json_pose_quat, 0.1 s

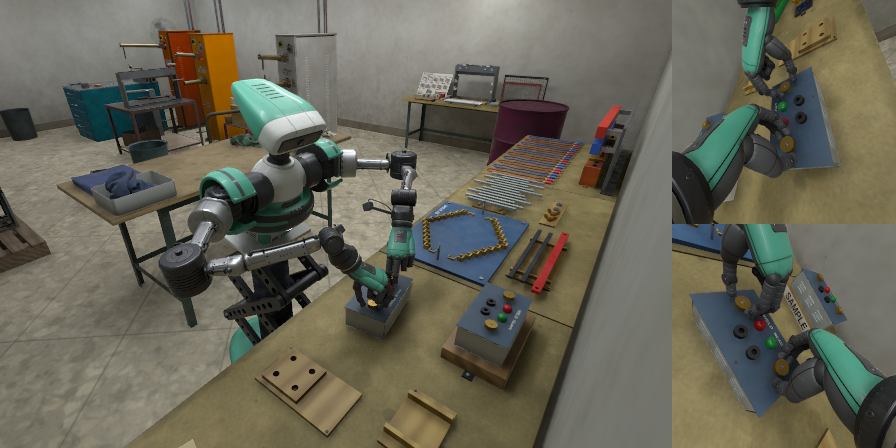R 533 -131 82, -1 -1 -100, 79 62 -1, 28, tips 15 26 124, 24 70 125, 6 69 125, -10 41 57, -22 41 52. L 515 6 85, 1 0 -100, -47 88 0, 29, tips 17 -27 124, 24 -70 125, 6 -70 125, -10 -42 56, -22 -42 51. Base. Camera 936 -762 721, -56 68 -48, 78 63 -1
{"right": {"position": [0.533, -0.131, 0.082], "rotation": [0.000, -0.436, -0.900, 0.008], "gripper": 0.028, "thumb": [0.015, 0.026, 0.124], "index": [0.024, 0.070, 0.125], "middle": [0.006, 0.069, 0.125], "ring": [-0.010, 0.041, 0.057], "little": [-0.022, 0.041, 0.052]}, "left": {"position": [0.515, 0.006, 0.085], "rotation": [0.003, -0.244, 0.970, 0.001], "gripper": 0.029, "thumb": [0.017, -0.027, 0.124], "index": [0.024, -0.070, 0.125], "middle": [0.006, -0.070, 0.125], "ring": [-0.010, -0.042, 0.056], "little": [-0.022, -0.042, 0.051]}, "base": [0.000, 0.000, 0.000]}

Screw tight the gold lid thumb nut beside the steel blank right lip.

{"right": {"position": [0.535, -0.132, 0.082], "rotation": [0.000, -0.227, -0.974, 0.003], "gripper": 0.029, "thumb": [0.014, 0.026, 0.123], "middle": [0.006, 0.068, 0.125]}, "left": {"position": [0.513, 0.004, 0.085], "rotation": [0.002, -0.444, 0.896, -0.003], "gripper": 0.032, "thumb": [0.016, -0.024, 0.124], "middle": [0.006, -0.071, 0.125], "ring": [-0.010, -0.041, 0.060], "little": [-0.022, -0.041, 0.054]}}
